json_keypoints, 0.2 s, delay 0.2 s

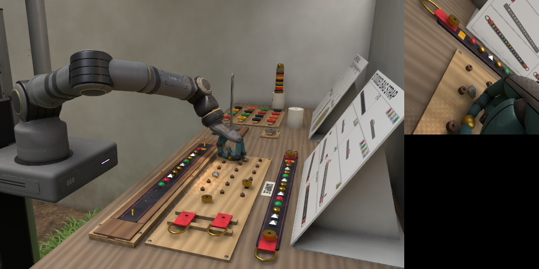R 542 177 784, 0 0 -100, 97 -24 0, 5, tips 15 25 91, 15 49 92, 5 36 62. Base. Camera 778 -741 1140, -32 91 -28, 94 33 1
{"arm": {"points": [542.9, 177.2, 904.0, 530.3, 180.3, 784.0, 554.6, 174.3, 783.9], "thumb": [14.8, 25.1, 91.1], "index": [15.4, 49.2, 91.9], "middle": [5.2, 36.3, 62.0]}, "base": [0.0, 0.0, 0.000]}

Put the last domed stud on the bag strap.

{"arm": {"points": [538.1, 162.3, 925.6, 527.1, 164.8, 805.7, 547.8, 159.8, 805.6], "thumb": [14.8, 27.2, 89.1], "index": [15.3, 46.0, 90.2], "middle": [5.2, 36.3, 59.5]}, "base": [-0.1, 0.0, 0.000]}
